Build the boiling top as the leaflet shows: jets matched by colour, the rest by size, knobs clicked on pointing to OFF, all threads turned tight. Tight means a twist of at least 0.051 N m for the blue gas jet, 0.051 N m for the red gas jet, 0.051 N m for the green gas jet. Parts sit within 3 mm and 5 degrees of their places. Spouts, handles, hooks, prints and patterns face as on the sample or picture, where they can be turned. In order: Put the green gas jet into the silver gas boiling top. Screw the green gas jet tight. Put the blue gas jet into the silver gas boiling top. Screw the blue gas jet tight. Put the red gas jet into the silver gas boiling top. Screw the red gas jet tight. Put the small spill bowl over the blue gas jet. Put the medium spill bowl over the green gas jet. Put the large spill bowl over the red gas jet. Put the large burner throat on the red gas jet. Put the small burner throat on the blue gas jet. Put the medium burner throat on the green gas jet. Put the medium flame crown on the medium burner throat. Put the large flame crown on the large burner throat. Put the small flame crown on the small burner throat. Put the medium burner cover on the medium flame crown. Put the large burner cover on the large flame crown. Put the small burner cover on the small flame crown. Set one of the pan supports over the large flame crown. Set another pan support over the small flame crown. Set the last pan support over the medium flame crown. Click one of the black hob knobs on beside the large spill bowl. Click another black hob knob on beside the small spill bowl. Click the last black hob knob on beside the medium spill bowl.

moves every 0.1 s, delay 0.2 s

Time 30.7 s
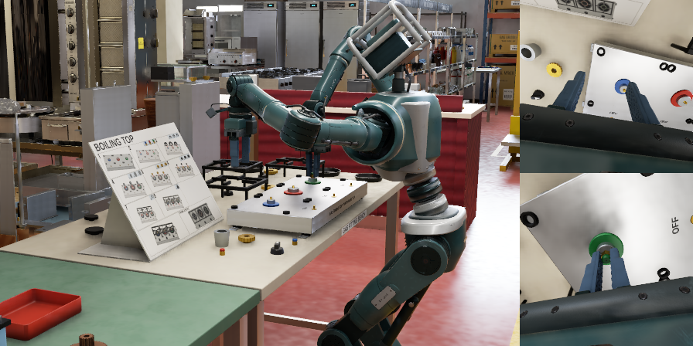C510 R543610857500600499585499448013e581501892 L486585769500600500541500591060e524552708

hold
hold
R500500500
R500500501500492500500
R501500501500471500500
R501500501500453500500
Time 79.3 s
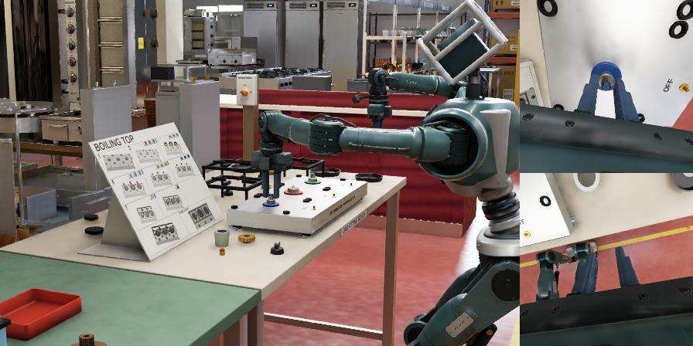C510 R600585882500600500540500592027e673542893 L508610777500600501588501452014e540557708

hold
L500500500500504500500
L500500500500512500496
L500500500500520500500
L500500500500527500500
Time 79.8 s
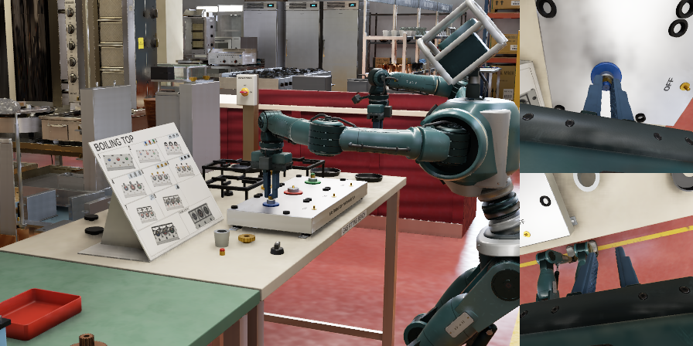C510 R600585882500600500540500592027e673542893 L508610777500600501584501446012e540557708

L500500500500531500500
L500500500500533500500
L499500500500531500500
L499500500500529500500
L499500500500528500500
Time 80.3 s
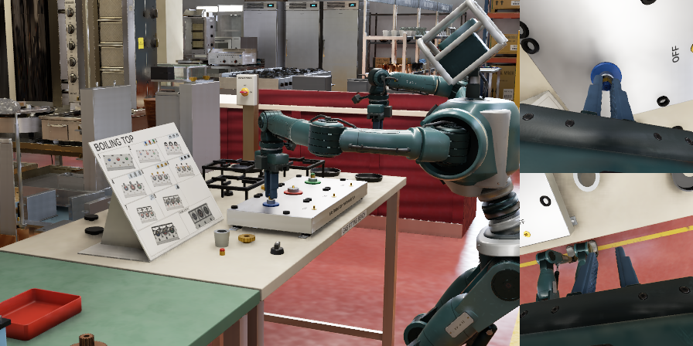C510 R600585882500600500540500592027e673542893 L508610777500600501544501410012e540558708

L499500500500528500500
L499500500500528500500
L499500501500527500500
L499500501500521500500
L499500501500511501500
